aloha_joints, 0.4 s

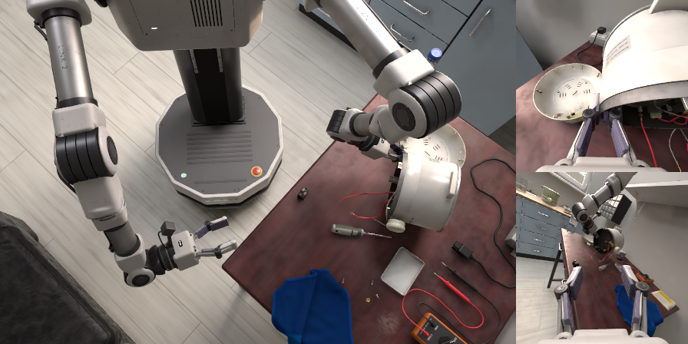R joints 84 -10 54 82 -93 1, 552 61 167, -32 95 -1, 83 28 49, 63. L joints 97 28 124 40 87 18, 367 543 110, 28 85 -45, 95 -30 1, 4. Torso joints 731. Camera 736 115 1139, -32 3 -95, 6 100 1
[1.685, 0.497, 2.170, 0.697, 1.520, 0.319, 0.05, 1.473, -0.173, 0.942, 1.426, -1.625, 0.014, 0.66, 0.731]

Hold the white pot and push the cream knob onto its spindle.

[1.604, 0.459, 2.106, 0.702, 1.509, 0.381, 0.00, 1.474, -0.172, 0.944, 1.426, -1.625, 0.012, 0.66, 0.731]
